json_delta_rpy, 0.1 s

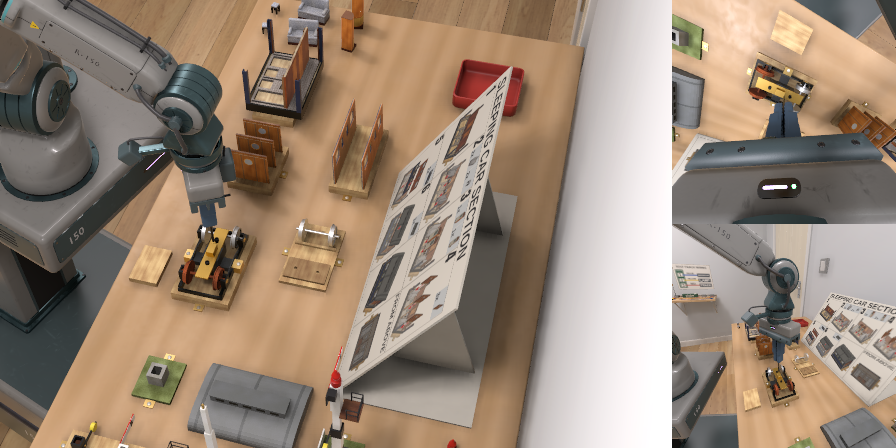R 443 -28 118, 0 0 -100, -74 67 0, 2. Camera 1103 -671 1190, -36 52 -77, 83 55 -1

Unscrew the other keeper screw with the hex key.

{"arm": {"position": {"x": 1.1, "y": -3.3, "z": -0.1}, "rotation": {"roll": 0.0, "pitch": 0.0, "yaw": -11.9}, "grip": 0.00}}
